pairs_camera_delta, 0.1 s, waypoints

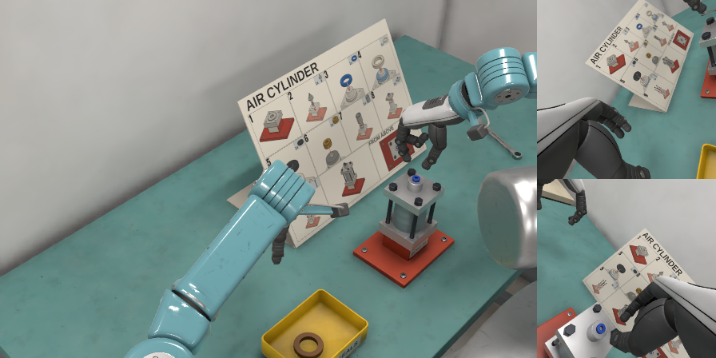R 257 -35 1259, 0 75 66, -85 -34 40, 9, tips 15 30 125, 15 64 125, 6 44 74. L 3 96 1155, -1 75 66, 26 64 -72, 57, tips 15 -10 124, 21 -83 126, 4 -83 125. Base. Camera 1005, 0 -75 -66

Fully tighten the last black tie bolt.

R: position x=+0 y=-2 z=+20 rotation rx=+0.1 ry=-27.0 rz=-23.4 grip=-1 thumb thumb_x=+0 thumb_y=+0 thumb_z=+0 index index_x=+0 index_y=-1 index_z=+0 middle middle_x=+0 middle_y=+0 middle_z=+0 | L: position x=+0 y=+0 z=+1 rotation rx=-0.3 ry=+0.5 rz=-0.1 grip=+1 thumb thumb_x=+0 thumb_y=+0 thumb_z=+0 index index_x=+0 index_y=+0 index_z=+0 middle middle_x=+0 middle_y=+0 middle_z=+0 | base forward=+0 left=+0 turn_left=+0.0
